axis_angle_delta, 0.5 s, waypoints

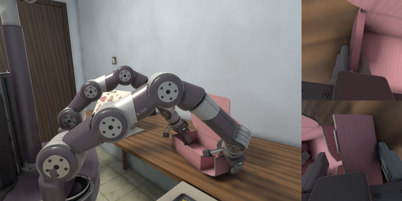R 637 -172 59, 41 57 -71, 3 -79 -61, 88. L 631 108 29, 56 3 -83, 5 -100 0, 13. Base. Camera 135 -680 446, 33 92 -20, 94 -35 -3

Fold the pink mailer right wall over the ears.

right position: -0.2 4.1 4.2; rotation: 0.94 -0.29 -0.17 3.8; gripper: 9.4
left position: 0.0 0.0 -0.3; rotation: 0.09 1.00 0.02 0.2; gripper: 0.0
base: 0.0 0.0 0.0
